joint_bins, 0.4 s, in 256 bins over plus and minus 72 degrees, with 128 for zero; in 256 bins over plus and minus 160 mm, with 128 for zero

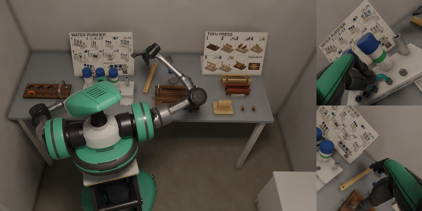R joints 96 81 -56 120 -98 88 -144, 462 -317 305, 0 0 -100, 100 1 0, 96, tips 15 -12 123, 21 106 124, 4 106 125, -13 107 122, -28 104 102. L joints 74 25 -80 112 17 -77 71, 523 -59 96, 30 -8 -95, -92 24 -31, 0, tips 13 -43 124, 23 -48 125, 6 -52 125, -10 -41 62, -21 -40 56. Torso joints 215. Base. Camera -725 -74 1533, 57 -15 -80, -25 -97 1

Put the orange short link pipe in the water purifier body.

128 128 128 128 128 128 128 255 128 128 128 128 128 128 128 128 128 128 128 128 128 128 128 135 150 139 146 147 127 119 63 128 144 130 129 115 129 128 115 129 128 129 130 128 128 130 128 128 128 128
